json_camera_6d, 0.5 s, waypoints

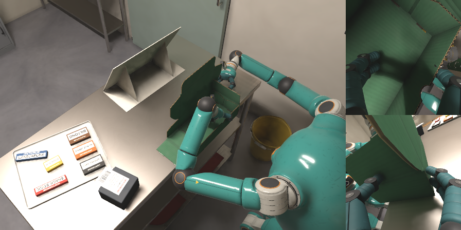R 225 -116 1459, -45 79 -42, -77 -10 63, 84, tips 0 -48 146, 12 49 148, -12 57 146. L 212 21 1401, 33 25 91, 94 -4 -33, 91, tips 0 56 145, 12 -51 147, -12 -52 145. Base. Camera 1158, 0 -61 -79
{"right": {"position": [0.225, -0.116, 1.459], "rotation": [-0.459, -0.604, -0.652, -0.767, -0.101, 0.634], "gripper": 0.084, "thumb": [0.000, -0.048, 0.146], "index": [0.012, 0.049, 0.148], "middle": [-0.012, 0.057, 0.146]}, "left": {"position": [0.212, 0.021, 1.401], "rotation": [0.051, -0.967, 0.248, 0.943, -0.036, -0.332], "gripper": 0.091, "thumb": [0.000, 0.056, 0.145], "index": [0.012, -0.051, 0.147], "middle": [-0.012, -0.052, 0.145]}, "base": [0.000, 0.000, 0.000]}

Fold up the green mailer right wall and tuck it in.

{"right": {"position": [0.213, -0.099, 1.451], "rotation": [-0.469, -0.564, -0.680, -0.598, -0.363, 0.714], "gripper": 0.104, "thumb": [0.000, -0.062, 0.145], "index": [0.012, 0.059, 0.147], "middle": [-0.012, 0.059, 0.146]}, "left": {"position": [0.214, 0.028, 1.410], "rotation": [0.015, -0.963, 0.269, 0.930, -0.085, -0.357], "gripper": 0.088, "thumb": [0.000, 0.053, 0.145], "index": [0.012, -0.051, 0.147], "middle": [-0.012, -0.051, 0.147]}, "base": [0.000, 0.000, 0.000]}
